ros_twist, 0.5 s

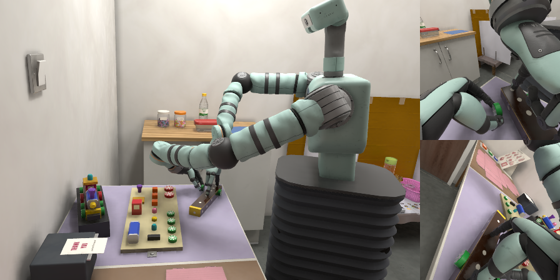R 392 112 38, 0 0 -100, 12 99 0, 57, tips 13 -10 103, 13 83 105, 6 36 62. L 442 83 22, -63 12 -76, 4 99 12, 10, tips 13 -23 104, 13 -54 105, 6 -37 55. Base. Camera 145 1145 517, 24 -93 -27, -96 -26 5

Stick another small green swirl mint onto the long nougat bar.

right_twist: {linear: {x: 0.000, y: 0.000, z: 0.000}, angular: {x: 0.00, y: 0.00, z: 0.00}}
right_gripper: {position: 0.042}
right_thumb: {thumb_x: 0.000, thumb_y: 0.000, thumb_z: 0.000}
right_index: {index_x: 0.000, index_y: 0.000, index_z: 0.000}
right_middle: {middle_x: 0.000, middle_y: 0.000, middle_z: 0.000}
left_twist: {linear: {x: -0.015, y: -0.001, z: -0.009}, angular: {x: -0.02, y: 0.14, z: -0.04}}
left_gripper: {position: 0.000}
left_thumb: {thumb_x: 0.000, thumb_y: 0.000, thumb_z: 0.000}
left_index: {index_x: 0.000, index_y: 0.000, index_z: 0.000}
left_middle: {middle_x: 0.000, middle_y: 0.000, middle_z: 0.000}
cmd_vel: {linear: {x: 0.000, y: 0.000}, angular: {z: 0.000}}
